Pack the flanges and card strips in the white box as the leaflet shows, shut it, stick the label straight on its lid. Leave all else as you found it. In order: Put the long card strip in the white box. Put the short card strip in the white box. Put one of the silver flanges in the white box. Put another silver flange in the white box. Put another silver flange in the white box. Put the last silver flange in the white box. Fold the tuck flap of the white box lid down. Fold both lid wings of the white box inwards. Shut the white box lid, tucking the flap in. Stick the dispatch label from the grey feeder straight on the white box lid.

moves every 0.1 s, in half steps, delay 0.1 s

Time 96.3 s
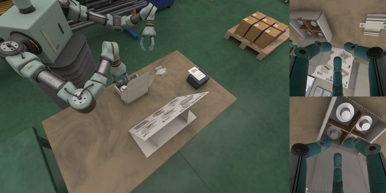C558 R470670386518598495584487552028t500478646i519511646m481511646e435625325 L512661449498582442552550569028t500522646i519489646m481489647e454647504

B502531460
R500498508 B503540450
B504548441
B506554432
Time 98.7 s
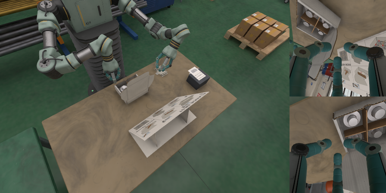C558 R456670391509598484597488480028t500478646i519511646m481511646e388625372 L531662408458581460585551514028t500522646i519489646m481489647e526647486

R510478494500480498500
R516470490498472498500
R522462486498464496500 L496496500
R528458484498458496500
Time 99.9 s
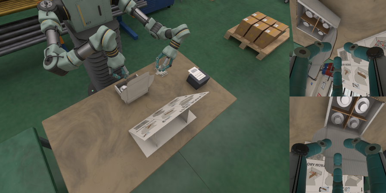C558 R474647380522597493587484547028t500478646i519511646m481511646e398620374 L531661408458581460585551514028t500522646i519489646m481489647e526647486

R540448473498456496500e552492519
R538452473498456496500e548492519
R536464475498456496500e546492519
R534470477496456496500e540486517
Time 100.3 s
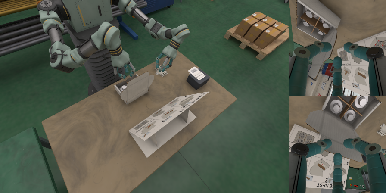C558 R481639376525597499570482569028t500478646i519511646m481511646e405617377 L531662408458581460585551514028t500522646i519489646m481489647e526647486

R530480480496456496500e540488517
R528486482498458496500e542496521
R522498486498460496500
R520502488498464498500
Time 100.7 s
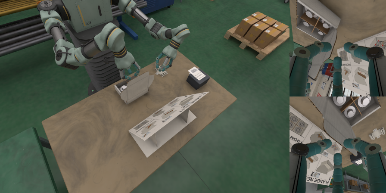C558 R487637372527596505549482585028t500478646i519511646m481511646e412616380 L531661408458581460585550514028t500522646i519489646m481489647e526647487

R512506492498472498500
R508502494498480498500
hold
hold
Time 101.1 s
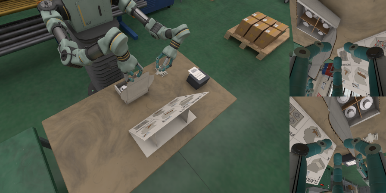C558 R489638371526596508536483592028t500478646i519511646m481511646e415617382 L531662408458581460585551514028t500522646i519489646m481489647e526647486

hold
hold
R496498502
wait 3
R496502504
R496510504
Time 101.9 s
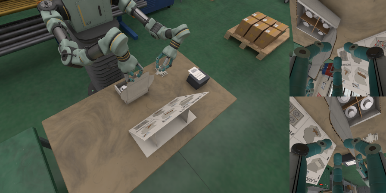C558 R489638371527596508536483592028t500478646i519511646m481511646e415617382 L531661408458581460585551514028t500522646i519489646m481489647e526647486

R496520506
R498528508502500500500
R502536510
R504538512
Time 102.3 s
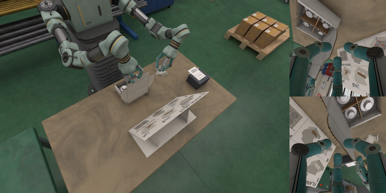C558 R490644372526596509536482591028t500478646i519511646m481511646e415621383 L531661408458581460585551514028t500522646i519489646m481489647e526647486

R504538512
R502532508t500504500i497499500m503498500
R502524506i496498500m504498500
R500514506t500504500m504498500
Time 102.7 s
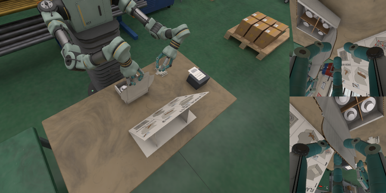C558 R491650373526596508536482591022t500481646i517510646m484509647e415626384 L531662408458581460585551514028t500522646i519489646m481489647e526647486

R498506504t500504500i496498500m504498500
Rt500504500i496498500m504498500
Rt500504500i496498500m504497500
Rt500504500i496498500m504497500
